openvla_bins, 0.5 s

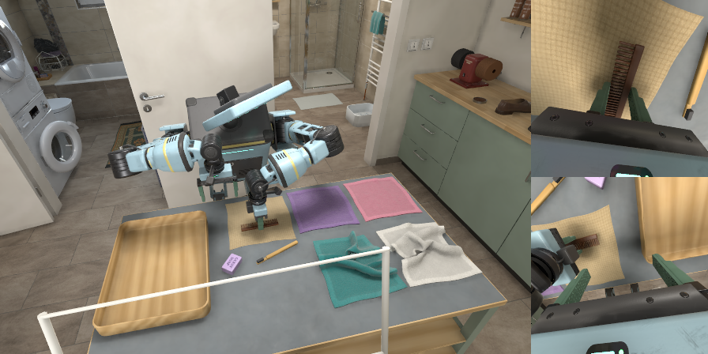R -169 68 1136, 4 80 60, -98 15 -13, 110. L -23 184 1221, 4 80 60, 21 58 -79, 33. Base. Camera 910, -4 -80 -60

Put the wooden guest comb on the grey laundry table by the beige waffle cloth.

128 128 128 128 128 128 255 128 132 132 128 128 128 71 128 128 128
